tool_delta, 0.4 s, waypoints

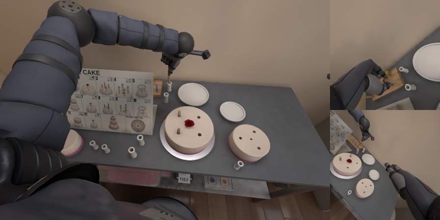R 404 251 175, -2 100 2, -15 -2 99, 29, tips 55 104 74, 27 143 97, 4 154 102, -18 145 98, -40 123 85. L 21 456 574, -26 97 0, 2 0 -100, 0, tips 16 -37 124, 16 -60 125, 7 -44 65, -10 -42 57, -22 -41 52. Base. Head 25 53. Camera 665, 0 80 60, 100 0 0

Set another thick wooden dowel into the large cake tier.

R500500500500500500501t500500500i500500500m500500500r500500500l500500500 L594610467512500543501t501495499i501505499m500500500r500499500l501500500 B500500500
